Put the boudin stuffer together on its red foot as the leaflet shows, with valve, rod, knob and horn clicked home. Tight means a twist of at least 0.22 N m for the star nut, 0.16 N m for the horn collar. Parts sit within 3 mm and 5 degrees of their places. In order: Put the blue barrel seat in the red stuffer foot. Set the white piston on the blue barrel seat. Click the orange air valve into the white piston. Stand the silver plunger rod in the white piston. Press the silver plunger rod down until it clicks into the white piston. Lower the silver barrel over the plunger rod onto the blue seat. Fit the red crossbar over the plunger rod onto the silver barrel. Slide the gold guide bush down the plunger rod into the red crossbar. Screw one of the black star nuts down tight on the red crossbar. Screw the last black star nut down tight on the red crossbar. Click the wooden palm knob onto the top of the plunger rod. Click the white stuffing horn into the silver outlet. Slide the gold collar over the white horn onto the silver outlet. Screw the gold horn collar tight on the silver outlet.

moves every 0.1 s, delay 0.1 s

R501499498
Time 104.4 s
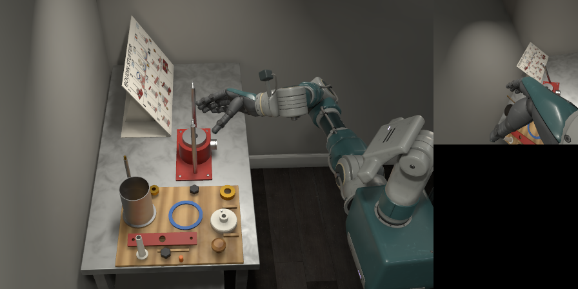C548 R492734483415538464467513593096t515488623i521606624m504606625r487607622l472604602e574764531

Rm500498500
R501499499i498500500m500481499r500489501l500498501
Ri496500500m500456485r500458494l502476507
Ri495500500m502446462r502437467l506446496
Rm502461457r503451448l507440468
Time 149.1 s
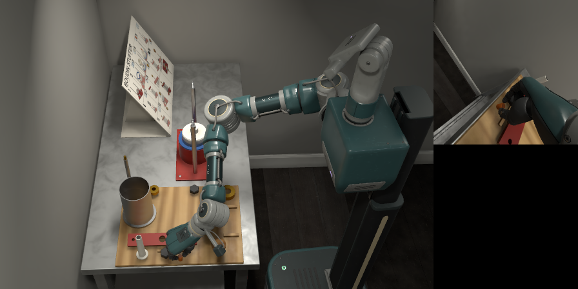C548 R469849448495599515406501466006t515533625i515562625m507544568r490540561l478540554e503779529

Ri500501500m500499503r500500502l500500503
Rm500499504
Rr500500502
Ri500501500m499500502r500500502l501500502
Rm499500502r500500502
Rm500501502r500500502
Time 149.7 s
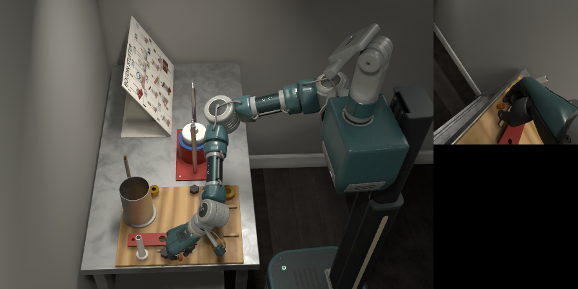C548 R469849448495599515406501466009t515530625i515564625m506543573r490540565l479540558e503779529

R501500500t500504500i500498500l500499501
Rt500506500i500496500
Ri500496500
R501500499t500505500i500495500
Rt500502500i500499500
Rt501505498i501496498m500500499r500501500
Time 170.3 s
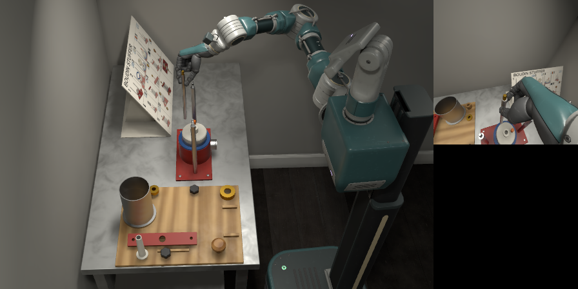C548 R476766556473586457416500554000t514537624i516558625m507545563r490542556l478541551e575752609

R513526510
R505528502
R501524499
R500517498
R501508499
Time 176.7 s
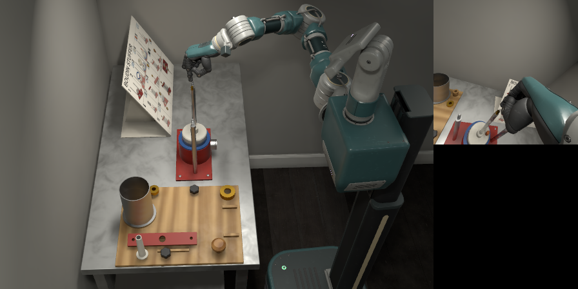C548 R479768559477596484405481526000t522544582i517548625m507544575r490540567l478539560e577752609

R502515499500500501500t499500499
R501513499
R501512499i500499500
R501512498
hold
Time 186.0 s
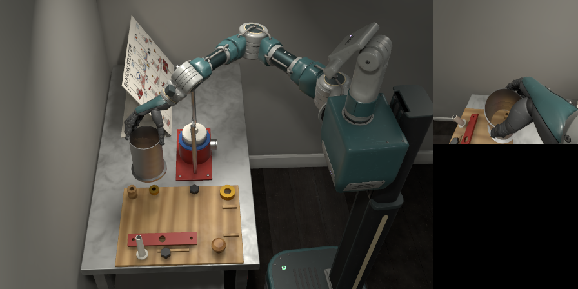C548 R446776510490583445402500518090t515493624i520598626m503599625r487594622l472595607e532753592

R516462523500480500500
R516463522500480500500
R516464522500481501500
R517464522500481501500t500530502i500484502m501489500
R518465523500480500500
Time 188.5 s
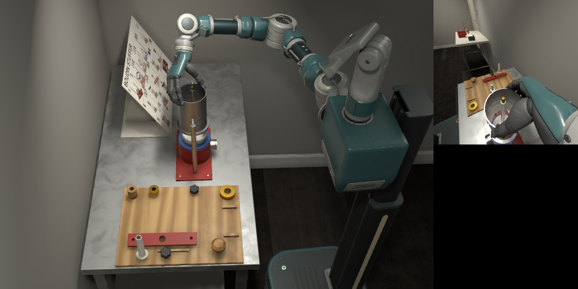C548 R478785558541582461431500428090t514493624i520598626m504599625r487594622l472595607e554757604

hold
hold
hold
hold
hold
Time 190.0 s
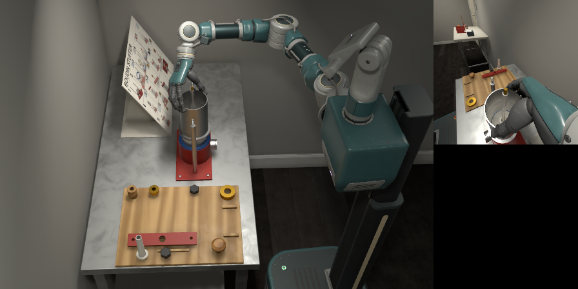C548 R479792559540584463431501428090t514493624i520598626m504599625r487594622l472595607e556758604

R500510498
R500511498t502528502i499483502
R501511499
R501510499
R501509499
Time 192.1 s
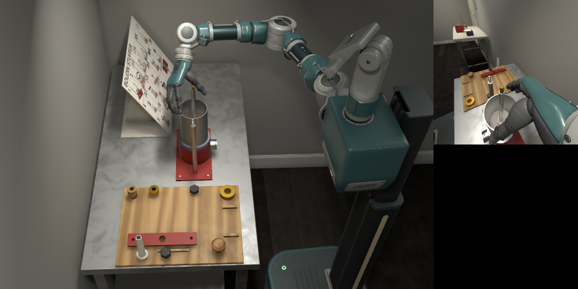C548 R478792560540584463431501428096t515485622i521605624m503608624r487609621l472606601e554758604

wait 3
Ri500504498m501499500
Rt500501500i498504498m500485500r500492502l500498501
Ri496503499m501453486r500462497l502479507
Rt500502501i495502499m502442463r501436472l505447499
Rm502458457r502447451l507438471
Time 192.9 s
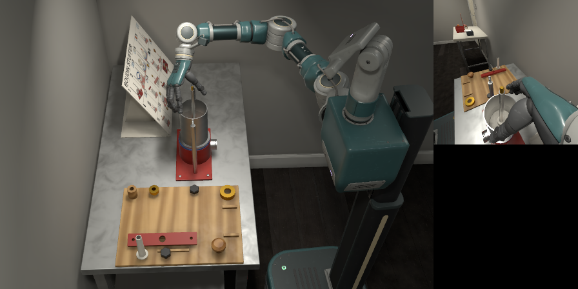C548 R478792559540584463431501428087t515486622i518605624m504572617r488581621l473592607e554758604

Rr502474452l506459455
Rr500496474l502487463
Rm500499494r500500491l500500484
Rm500500495r500500498
R501492499t500510501i500495501m500500496r501500499l500501498
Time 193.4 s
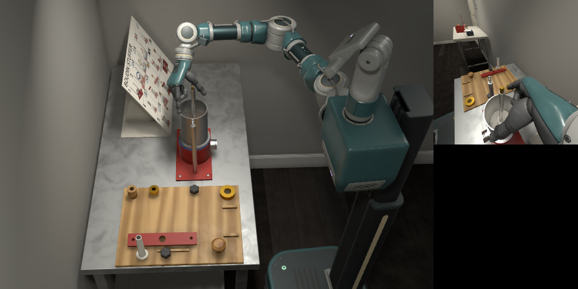C548 R478792559540584463431501428072t515488623i515606624m506543577r489540567l479539561e554758604

R501480498t500516502i500489502
R501466495t500515501i500488501
R500454491t500511500i500487500e493490498
R499453482500499501500t500510500i500489500
R499460468501498502500t500506500i500488500
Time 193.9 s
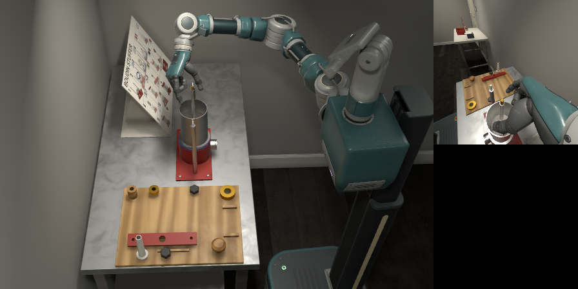C548 R477777557540584463431501428044t515506625i516588625m506543575r490540566l478539560e551755603

R499478455502496504500t500505500i500495500
R499497447504493508500i500495500
R501514446506491510500t500503500
R501523448507489511500t500503500
R502526451507489513500t500504499i500494499m500500499e484503491
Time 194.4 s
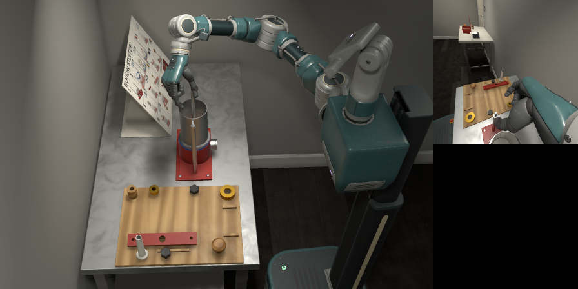C548 R476774533533591474439499421033t515513625i516579626m506543575r490540566l478539560e542756598

R502528454507488514500t501516497i501483497m500500497r500500497l501500498
R503527458507488514500t500500499i500501500m500501500r499500500l501500500
R503528460508488513500t499496501i499507501m500500501r500500501
R503527461508488513500t499492501
R503527462508488513500
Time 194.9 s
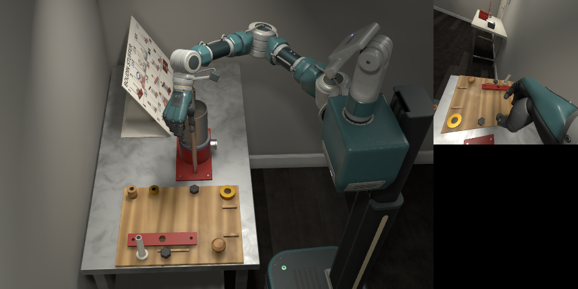C548 R476789512514599493459499409028t515517624i515577625m506544574r490540566l479539559e533759592

R503527463507488514500
R504528463507488514500e483506485
R505528463508488514500
R505528463508488513500
R505530461508488513500
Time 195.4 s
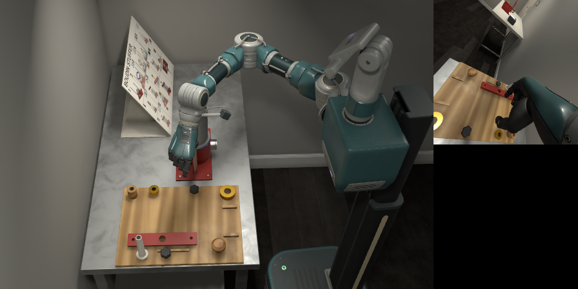C548 R476804493489599507480505402031t515515624i515578625m506543574r490540566l479539560e522763582

R505531460507488514500
R506532459507488514500
R507534457507489513500
R508537459507490512500
R508541466506491510500
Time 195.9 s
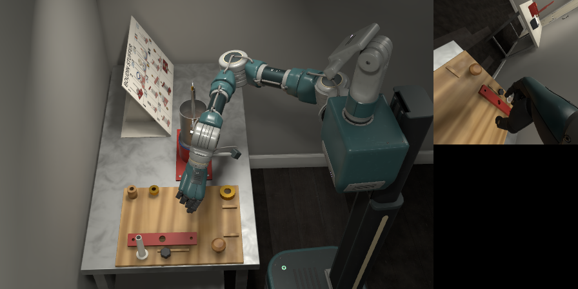C548 R477821472464592516498516401031t515515624i515578625m506543574r490540566l479539560e511772565

R507542478504493508500e495520479
R505540490502495505500
R502533497501498503500
R501525499
R501514499
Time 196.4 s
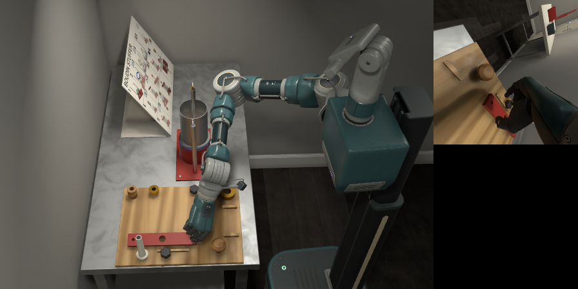C548 R479841464454587517505522403031t515515624i515578625m506543574r490540566l479539560e511781558

R501506499
hold
hold
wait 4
R500500500
hold
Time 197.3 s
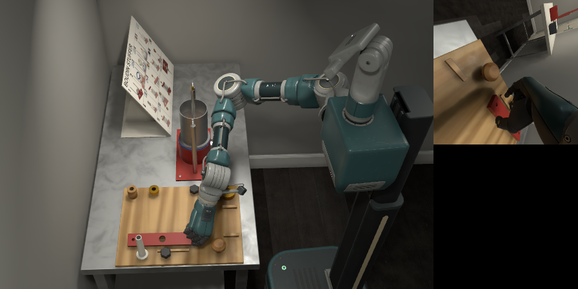C548 R479844464454587517505522403031t515515624i515578625m506543574r490540566l479539560e511782558

hold
hold
R501509499501500500500
R502518499502501501500t500503500i500497500
R502520499t500506500i500495500
R501516499i500495500
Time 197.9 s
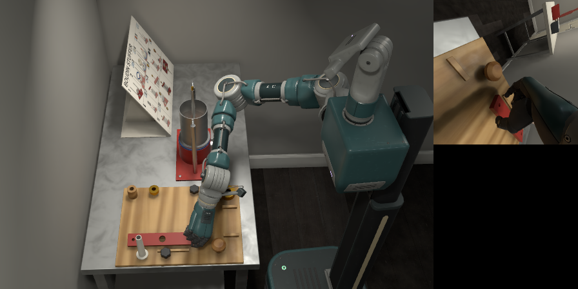C548 R479849464453586519504524403028t515517624i515577625m506543574r490540566l479539560e512785556

R501509499t500504500i500495500
Rt500503500i500495500
Rt501503500
Rt502511498i502488497m500500498r500500497l500500498
Rt502519496i503481495m500500497
Rt502521495i503480494m500500497r500500497l500500497
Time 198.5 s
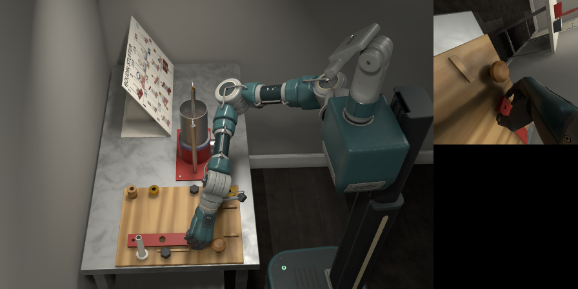C548 R479851464453586519504523403021t515521624i515571625m506543573r490540565l479539559e512786556

Rt502522495i503479495m500500497r500500497
Rm500500497l501500498
Rm500500497r500500497l501501498
Ri503479494m500500497l501501498
R501500501500501500500m500500497r499500497l500500498
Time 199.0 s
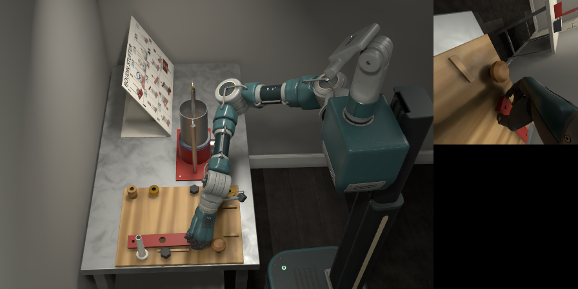C548 R479851464453586519504523403020t514522624i515571625m506543568r491540560l479540555e512786556

R501494501495501500500m500500497l500500498
R501488502490500500500m500500497r500501498l500500498
R501485502486501500500t503518496i502482496m500501498r500501498l500501498
R502486502485504500500t502512498i501489498m500501498
R504492501486509501500t502514497i502487497m500501499r500501499
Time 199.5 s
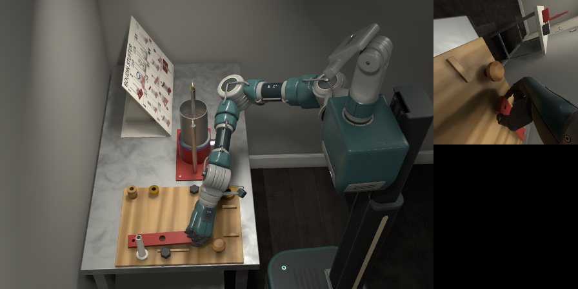C548 R479847465454588506502508400021t515522624i515571625m506544563r490541557l479541552e517787565

R506498500490514501500t502516496i502484496l500501499
R507501500495517501500t502519495i502482495r500502499
R506499499498518501500t503521495i502480495
R506499498500519501500t503522494i502479494e507519490
R506499498500519501500t504522494e505517487
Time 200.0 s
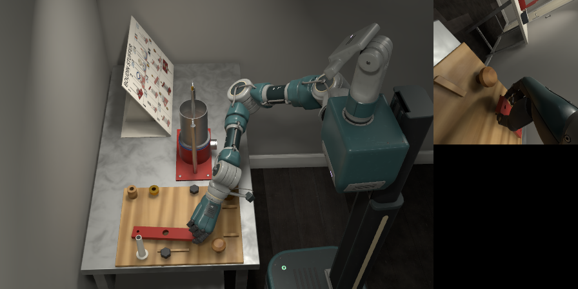C548 R481846465454588507476495403021t514522624i516571625m506545563r490543556l478542551e524798564

R507499498500519500500
R507499499500519500500
R506499499501519501500
R506499499501519501500
R506499499501519500500
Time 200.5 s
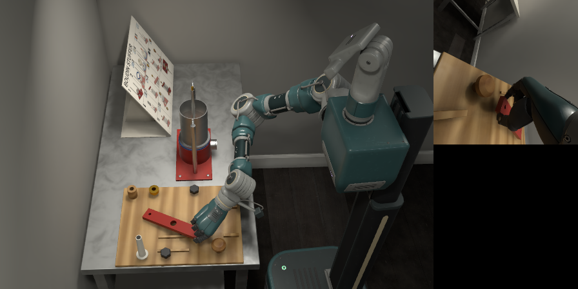C548 R484846465458588523444495417021t515522624i515571625m506545563r490543556l478542551e527808556

R506499499500519500500
R506500499500519501500
R506500499501518501500e501511478
R505503499501515500500e501508481
R504506499501512500500e502507486
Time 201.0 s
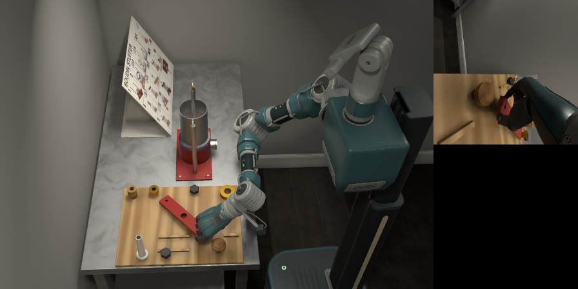C548 R487846466468588535420495440021t515522624i515571625m506545563r490543556l478542551e529814545

R503509500500507501500
R502512499
R501512499
R501510499
hold
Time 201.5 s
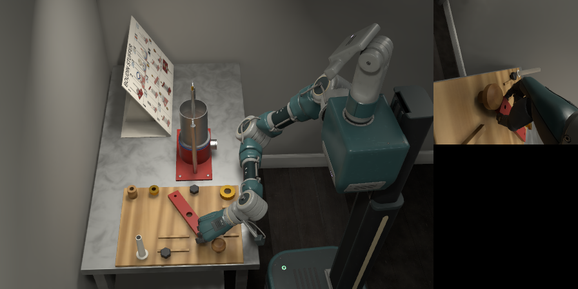C548 R488852466470588538416495447021t515522624i515571625m506545563r490543556l478542551e531817543

hold
R501502500t502516496i502484496
Rt501505499i501495499
Rt500499500i500501500
Rt501498500i500501500
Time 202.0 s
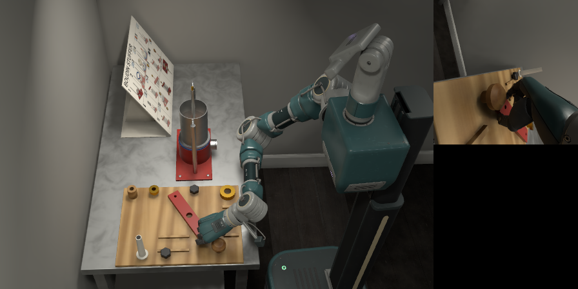C548 R488853466470588538416495447023t514521624i515573625m506545563r490543556l478542551e531817543

Rt501497500i500501500
Rt501497500i500501500
Rt501493501i500505500m500500502r500499501l500499501
Rt501490501i500507500m500499506r500499502
Rt502489501i500505500r500498506l501498505
Rt503491501m500500506r500499504l500499504
Rt503493500m500500506l501499506
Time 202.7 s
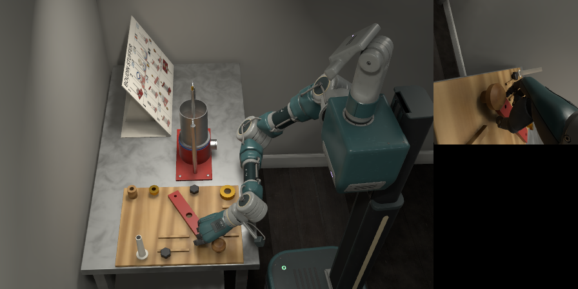C548 R488853466470588538416495447033t513514624i515580626m506544568r490541560l478540554e531817543

Rt504494500r500498503
R502500500m500500503r500498503l501499503
R502494500t505496501r500499503
R501488499500500500500t504498501l500500501
R500485499t500503500r500501502
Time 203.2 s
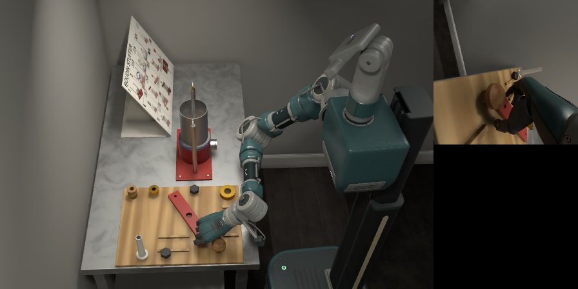C548 R488851466471588538416495447039t517508625i515580626m506544574r491539564l479539559e530816543

R501487499t498505500
R501492499
Rt499503500
hold
hold
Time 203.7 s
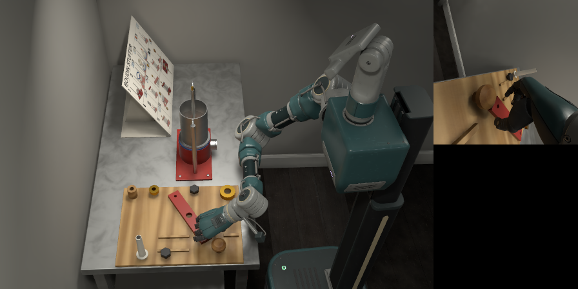C548 R488847466471588538416495447034t515513625i515580626m506544574r491540566l479539560e529815543

hold
Rt500497500i501504500m500500504
Rt500490501i503512501m499505523
Rt500481500i505517501m498523542
Rt500479498i506520498m499554543
Ri506513497m499555525
Rt500493498i504506498m502535506
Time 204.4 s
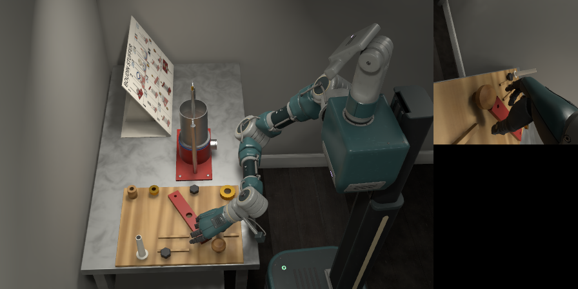C548 R488847466471588538416495447085t515492624i521602625m504581624r491540566l479539560e529815543

Rm502515499
hold
Rm501503500
hold
hold
R497490504497500498500t500511501i500496500m500493500
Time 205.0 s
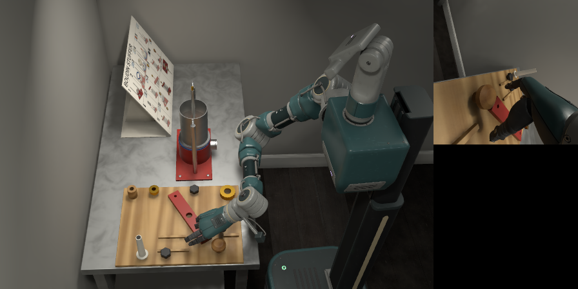C548 R488847466471588538416495447096t515488623i523603625m506606625r491540566l479539560e529816543

R493480510494500495500t500516501i500490500m500488500
R488477517490500492500t500515501m500487500e496487526
R485479522487500490500t500513500i501495498m500487500
R484482525486500489500t500507500i501493499m500488500
R485486524485500489500t500506500i500489500m500494500
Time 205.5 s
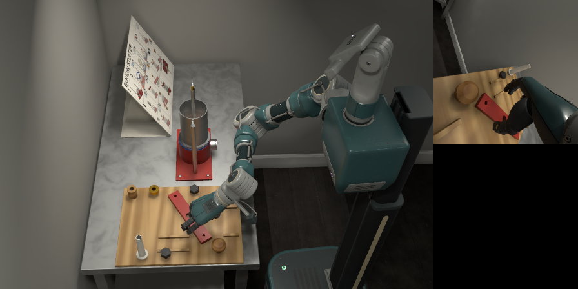C548 R483838473482596523415497447068t515508624i524591625m506589625r491540566l479539560e529810556

R485491524485500489500i500494500m500495500
R484495525486500489500t499500500i499500500m500500501
R483501527486501489500t500512499i500496500m500494499r499500499l500500499
R483507528486501490500t500501500i500497500m500498500r499500500l501500500
R485515524488500492500t501512499i500493500m500493499r500500499l500500499
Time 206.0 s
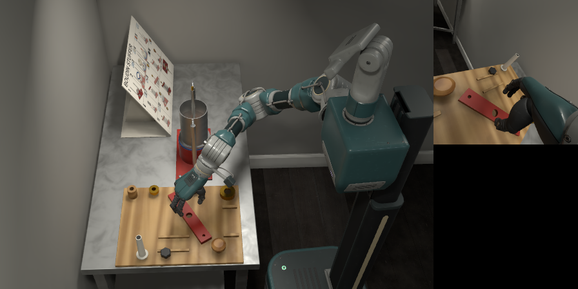C548 R475836486502600497415501448050t515516624i524582625m506581625r490540565l479539559e535804572

R489521517492500495500t500495500i500501500m500501500r500500501l500500501
R495521507496500497500i500501500
R500516501
R501509499
hold
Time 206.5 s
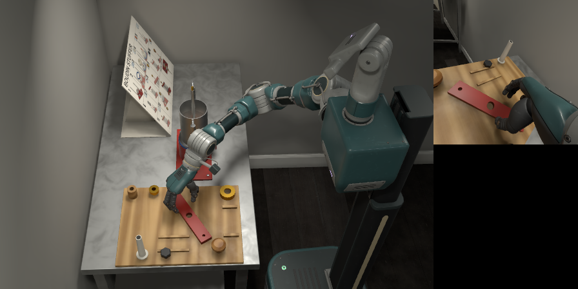C548 R471845492510599487415502448053t515513624i524581625m506581625r490540566l479539560e539805574

hold
hold
hold
R503507499499500500500
R504515499t500504500i500497500m500498500
R503517499t500506500i500495500m500496500
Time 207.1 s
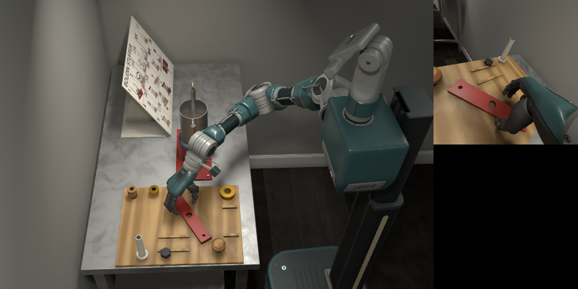C548 R471848492510599486415501448053t515513624i524580625m506581625r490540566l479539560e541806574

R501513499i500495500m500496500
R501508499t500504500i500495500m500496500
Rt500503500i500495500m500496500
Rt500503500i500495500m500496500
Rt500503500i500499500m500496500
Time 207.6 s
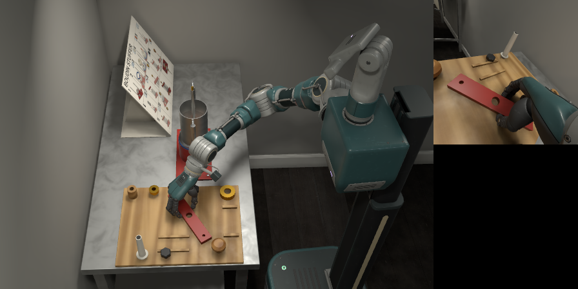C548 R471852492510599486415501448039t515520624i524573626m506574625r490540566l479539560e541807574

Rt500503501m500496501
Rt500499500m500496500
Rt501511498i499493499m500496499r500500499l500500498
R501500499t502525493i499486497m499490496r500500497
Rt503536488i498482495m499485494l501500497
Rt503534488r500500497
R501497499t503535488i498481495m500484494r500500497l501501497
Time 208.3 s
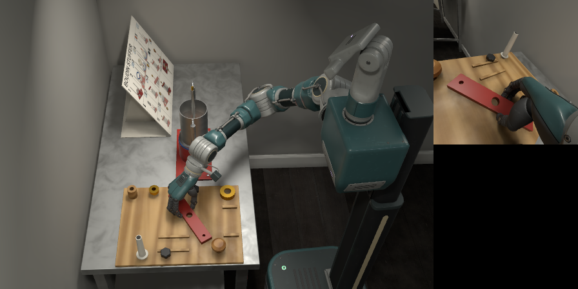C548 R472852492510599486415501448034t515522624i523571625m506571625r490540563l479539557e541807574

R501487499r500500497
R501474499r500500497l500500498
R501459501r500501497l500500498e490483508
R502449505
R502444509t505535487r500501498l500501498
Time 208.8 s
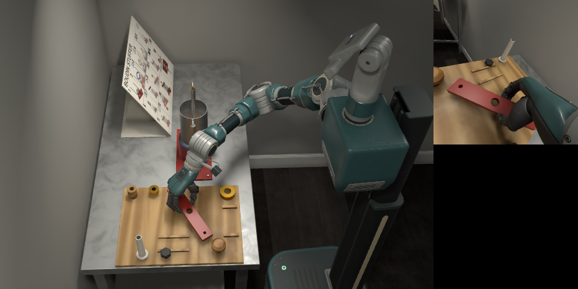C548 R472840492509599486415501448034t514522624i524570626m507571625r490540559l479540554e538802577

R503446512
R503447515
R503447518r500501499l500501499
R503448521500500499500
R503450523
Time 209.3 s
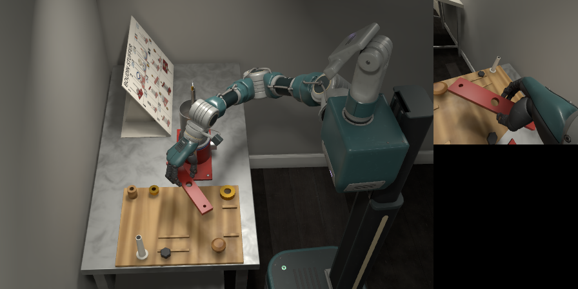C548 R473812500509599486415501448034t515522624i524571626m507571625r490541557l478541552e535790583

R502452526500503500500r499501499l500500499
R502452529500507500500
R501454531500510500500
R501456533500511500500
R501459535500512500500
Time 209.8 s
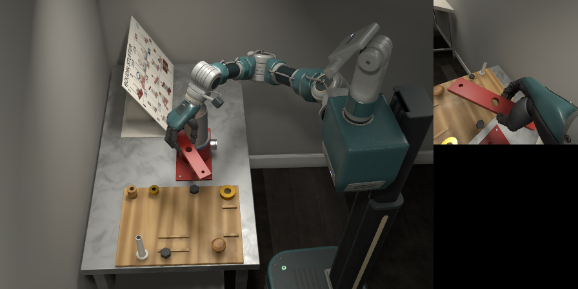C548 R473788516508599485409501457034t515522624i524571626m507571625r490542556l478542551e537778591

R500460538500512500500
R500463541500513500500
R501466543500513500500
R503471545500513500500
R504476547500512500500
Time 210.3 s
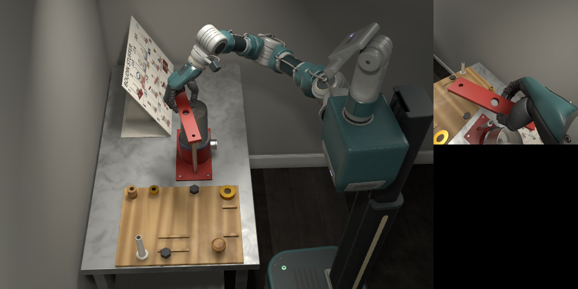C548 R473769537504599484402501479034t515522624i524571626m507571625r490542556l478542551e545767598

R506483549500511500500
R509491548501510500500
R513500541501508500500
R514508530500505500500
R510512516500503500500
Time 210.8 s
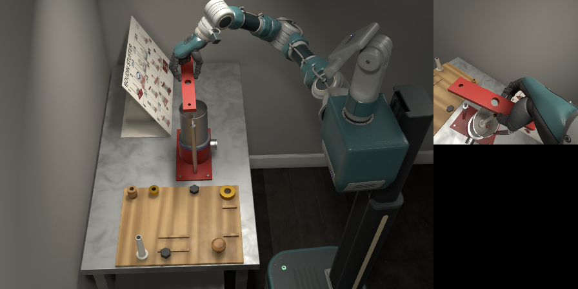C548 R477764562501599484400501497034t515522624i524571626m507571625r490542556l478542551e565756607

R505512505
R501508499
R500503499
hold
hold
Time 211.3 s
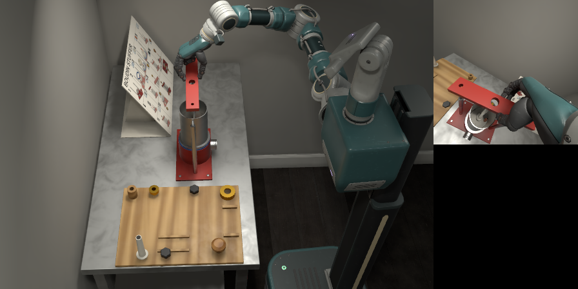C548 R479769565501599484400501499034t515522624i524571626m507571625r490542556l478542551e572751608

hold
hold
hold
R501497498
hold
